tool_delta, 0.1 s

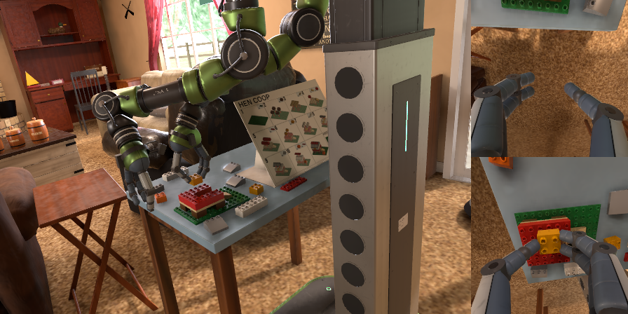R -168 364 925, 5 100 3, 79 -5 61, 25, tips 0 -21 144, 12 21 146, -12 21 146. L -270 352 764, 0 100 0, 60 0 -80, 43, tips 0 30 146, 12 -29 146, -12 -29 147. Base. Camera 462, -4 33 94, 99 13 0

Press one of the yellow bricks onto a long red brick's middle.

R504492511501501500485t500528488i500473487m500473487 L500500500500500500501t500500500i500500500m500500500
